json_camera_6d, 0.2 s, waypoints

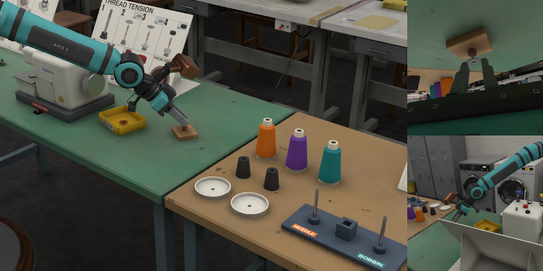R -60 -48 1705, 67 60 43, -15 -47 87, 24. Camera 819, 0 -88 -47
{"arm": {"position": [-0.060, -0.048, 1.705], "rotation": [-0.729, 0.647, 0.223, -0.146, -0.466, 0.873], "gripper": 0.024}}

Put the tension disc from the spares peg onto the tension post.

{"arm": {"position": [-0.087, -0.085, 1.703], "rotation": [-0.722, 0.667, 0.183, -0.207, -0.461, 0.863], "gripper": 0.000}}
